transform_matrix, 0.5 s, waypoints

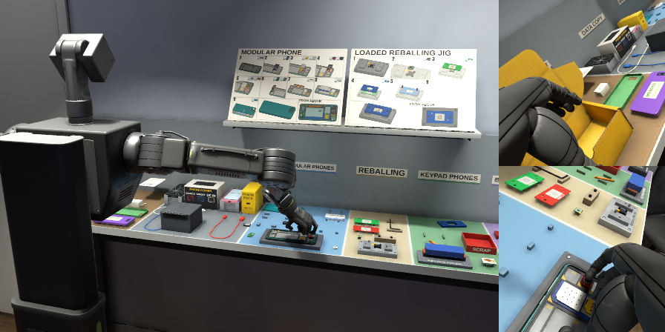R 478 -523 39, 37 12 -92, 4 -99 -11, 39, tips 13 4 96, 12 74 97, 5 36 62, -9 34 55, -18 33 50. L 386 421 171, 15 -30 -94, -81 51 -29, 81, tips 13 10 103, 18 -89 104, 3 -89 105, -11 -90 102, -24 -88 86. Base. Camera -952 -751 667, 93 27 -26, 28 -96 0
right matrix: 0.927 0.041 0.372 0.478 -0.004 -0.993 0.119 -0.523 0.375 -0.112 -0.920 0.039; gripper: 0.039; thumb: 0.013 0.004 0.096; index: 0.012 0.074 0.097; middle: 0.005 0.036 0.062; ring: -0.009 0.034 0.055; little: -0.018 0.033 0.050
left matrix: -0.563 -0.813 0.147 0.386 -0.808 0.506 -0.301 0.421 0.171 -0.288 -0.942 0.171; gripper: 0.081; thumb: 0.013 0.010 0.103; index: 0.018 -0.089 0.104; middle: 0.003 -0.089 0.105; ring: -0.011 -0.090 0.102; little: -0.024 -0.088 0.086
base: 0.000 0.000 0.000

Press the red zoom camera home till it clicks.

right matrix: 0.927 0.042 0.372 0.479 -0.003 -0.993 0.118 -0.522 0.375 -0.110 -0.921 0.027
left matrix: -0.563 -0.813 0.147 0.386 -0.809 0.506 -0.301 0.421 0.170 -0.288 -0.942 0.171
